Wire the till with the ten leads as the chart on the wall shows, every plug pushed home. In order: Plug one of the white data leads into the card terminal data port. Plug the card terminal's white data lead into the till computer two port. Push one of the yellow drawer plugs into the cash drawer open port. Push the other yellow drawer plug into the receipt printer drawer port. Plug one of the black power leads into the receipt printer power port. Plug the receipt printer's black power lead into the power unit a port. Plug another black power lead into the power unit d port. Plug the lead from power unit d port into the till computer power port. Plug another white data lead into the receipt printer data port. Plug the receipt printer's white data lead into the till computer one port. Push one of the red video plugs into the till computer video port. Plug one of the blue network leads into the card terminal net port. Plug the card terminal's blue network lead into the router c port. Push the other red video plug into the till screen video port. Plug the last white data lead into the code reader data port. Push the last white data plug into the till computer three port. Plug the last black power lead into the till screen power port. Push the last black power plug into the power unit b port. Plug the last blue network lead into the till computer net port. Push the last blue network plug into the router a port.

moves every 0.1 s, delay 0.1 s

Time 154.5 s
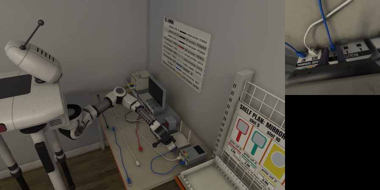C534 R557755470543588519460500592024e465672514

hold
hold
hold
R493489498
R487479497500502500500e490481506
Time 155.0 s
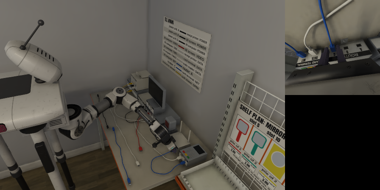C534 R556754470543588519460500592024e464672514

R483477497500509500500
R483483498500516501500
R482489499500520501500
R482489500500520500500
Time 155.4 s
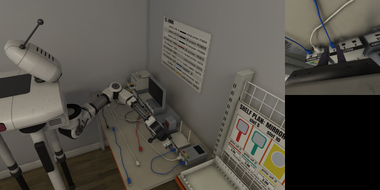C534 R549747469546588511478500598024e456665519

R480491501500520500500e473487513
R480493503500520501500
R479496504500520501500
R479498504500520501528
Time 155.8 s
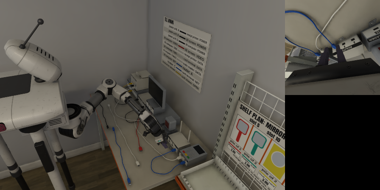C534 R541744470546589498506500600024e445660524

R478499505500520501500
R478500505500520501500e476493507
R478502505500520501500
R478502505500521501500
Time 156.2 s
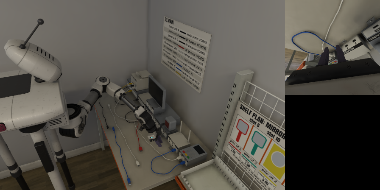C534 R532743472543589485533500594036e435658527

R478502505500521501500
R478501506500520500500
R478501506500520500500
R478502506501520501500e480507505
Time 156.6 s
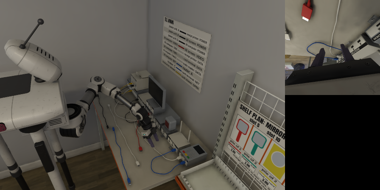C534 R523744474537589474558500582052e425661530

R478502506501521501500e482508504
R477502506501521501500e481509504
R477503507500520501500e481513504
R478504507500520501500e485513503
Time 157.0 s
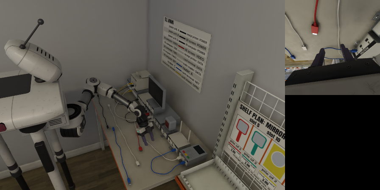C534 R514745477527590466578500562052e418664532

R478506507500520500500e487513502
R478507506501521500500
R478508506501520500500
R480508506501519501500
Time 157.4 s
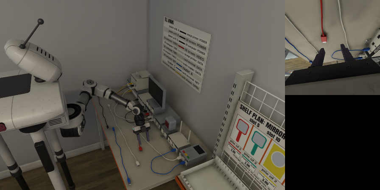C534 R505747480516590460593500538052e412669532

R484508505501515501500
R489507503500512500500
R494504502
R497502501500502500500
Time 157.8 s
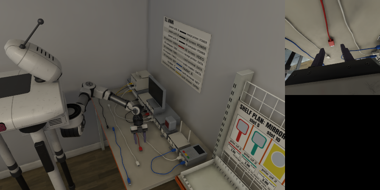C534 R500750481509590458598500521052e410673533

hold
hold
hold
R500507497500500500478e503500500
R500514494e505503500
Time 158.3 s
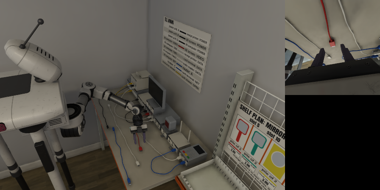C534 R500750481509590458598500521052e411673533

R500518493
R501517493500501500500
R501514494
R501511495
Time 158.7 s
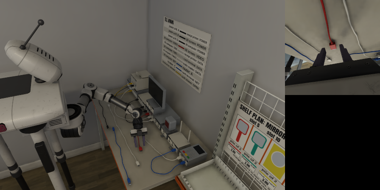C534 R500757478509590458598500520031e413676533

R500508497
R501506497
hold
hold
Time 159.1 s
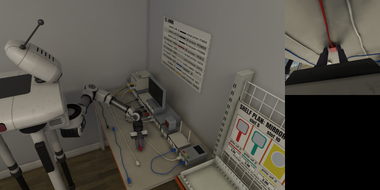C534 R500760477509590458598500520030e414678533

hold
R500500501500500500470
hold
R500500500
hold
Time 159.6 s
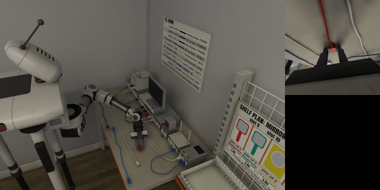C534 R500760477509590458598500520021e414678533

hold
hold
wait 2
R501489504500496500500
R501478510500492500500e490484500
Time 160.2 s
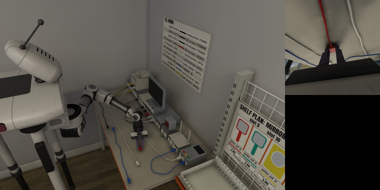C534 R500759477509590458598500522020e413677533

R502472517500487500500e484480500
R503474522500483500500e483480499
R502479527500480500500
R500485531500480500500
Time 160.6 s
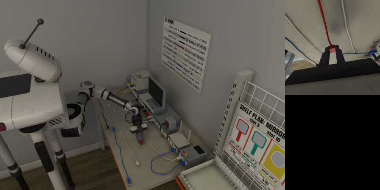C534 R501749486518591462590500543020e406669532

R498489534500480500500
R497492535500480500500e479489497
R497494535500479500500e482488496
R497495535500479500500e483488496
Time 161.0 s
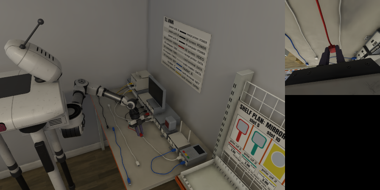C534 R501745499528590468575500566020e397665531

R496495536500480500500
R496494536500480500500
R496494535500480500500
R496494536500479500500e490489496
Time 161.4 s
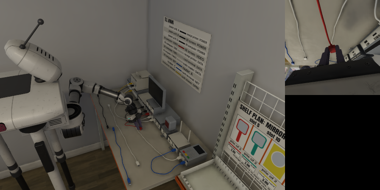C534 R499743514536590477553500585020e391662530

R496494536500480500500e492488496
R496494536501480500500e494488496
R496494535501480500500e494488496
R496494535500479500500e496488496
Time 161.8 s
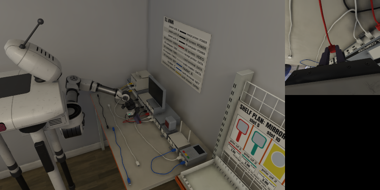C534 R498740528541591489527500596020e388657528

R495494536500479500500e497487496
R497494537500480500500e500489497
R500494536500480500500
R505496535500480500500
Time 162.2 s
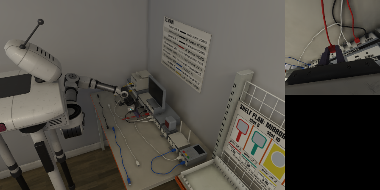C534 R497738543542591500498501600020e388653527

R513497531501479500500
R519498527501480500500e527490503
R524500520500481500500e531492503
R524501515500484500500e528500504
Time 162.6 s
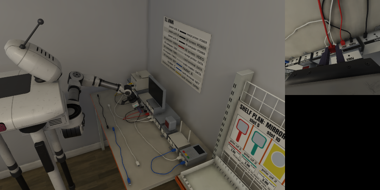C534 R504737554540591512471500596020e397650528

R521502511500489500500e520510505
R517501509500494500500e514513505
R512501506
R508501504
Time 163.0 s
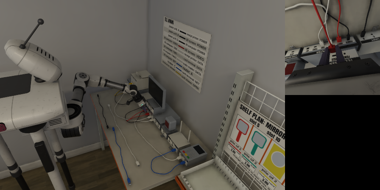C534 R511738558539591516461501592020e404654530

R504501501
hold
hold
R500500500
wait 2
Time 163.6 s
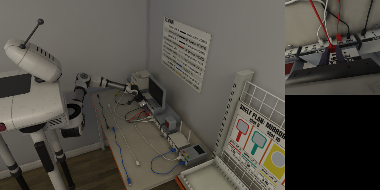C534 R512738558539591516461500592020e405654530

R504500499501499499500
R507501499501498498500
R509501500501498499500
R509501503
R508500503
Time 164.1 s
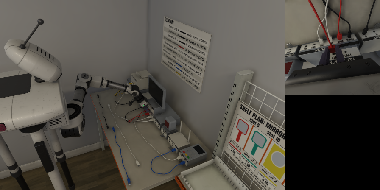C534 R515738558540590518459500591020e408655530

R506500503
R505499503
R507500503
R509500503
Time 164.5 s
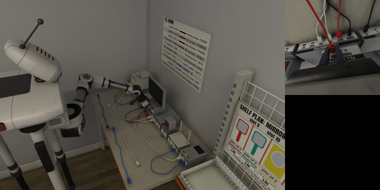C534 R517738559539590518459500591020e409656530

R510500504501500498500
R512500505501500497500e506501500
R513500506
R512500505501500497500
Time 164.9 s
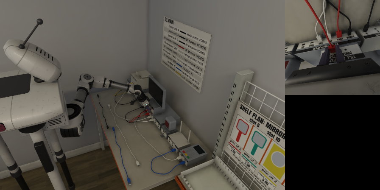C534 R518738560539590518459500591020e411656530

hold
hold
R506500502
R502500500502500497510
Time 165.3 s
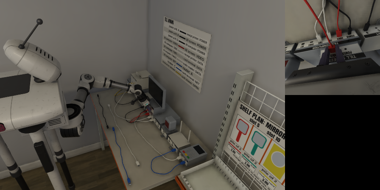C534 R518738560539590517459500591020e411656530

R501500499
hold
hold
hold
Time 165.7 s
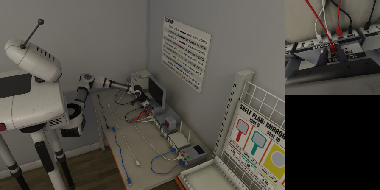C534 R519738559541589519459500591030e410656530

hold
hold
hold
R499500501
hold
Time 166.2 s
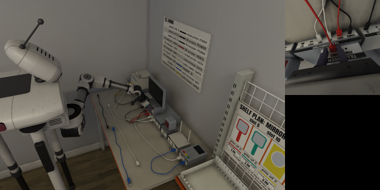C534 R519738560541589519459500591030e410656530

hold
hold
R494489496
R487480490500502500500
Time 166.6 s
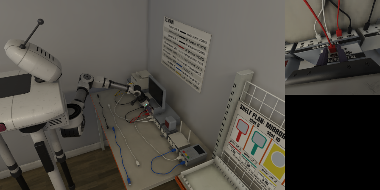C534 R518737559541589519459500591030e409655530

R480477478500509500500e473482494
R477482467499516500500e469487494
R480485460499519501500
R486487456500520501522
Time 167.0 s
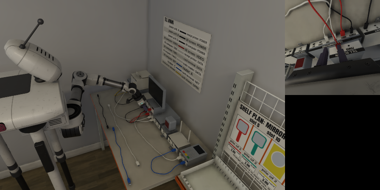C534 R509729548544589511475500597030e397649528

R492490453500520500500
R494494452500520500500e487499497
R494500451499520501500e492501499
R494504451499520501500e496504500
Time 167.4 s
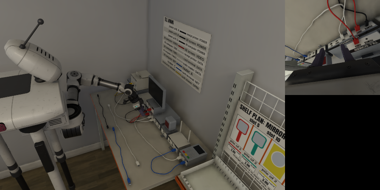C534 R506727529545589499503499600052e392649527

R494509452499520501500e497508502
R494512452500520500500e499511503
R495513452500520500500e503511504
R494514453500520501500e506510504
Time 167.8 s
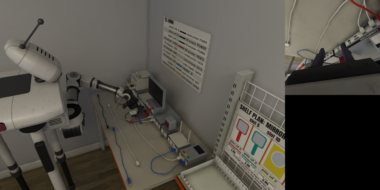C534 R503731509542590487530500595052e391652528

R494514453500520501500e509510504
R494514453500520501500e510510505
R494513453500520500500e512511505
R493513453500520500500e516508504
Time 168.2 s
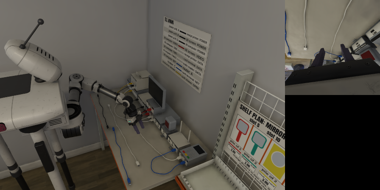C534 R501736491536590476556500583052e395656529

R493514453500520501500
R493513454500519501500
R493514454500519501500
R493514455500519500500e527510503
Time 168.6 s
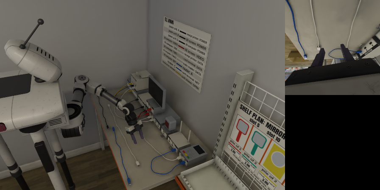C534 R497742472528590467576500565052e404660531

R494514459500518500500e528508502
R494514464500516500500e527509501
R496513471500513500500e525510500
R496511477500511500500
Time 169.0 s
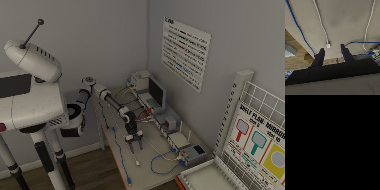C534 R495747457520590462589500546052e415664532

R497509484500508500500
R498507489500505501500
R499504494
R500501498500501500500
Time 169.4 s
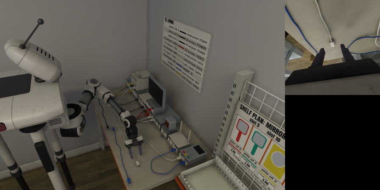C534 R494750452516591461592501539052e420666532

hold
hold
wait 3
R501507497500500500474
R502514494
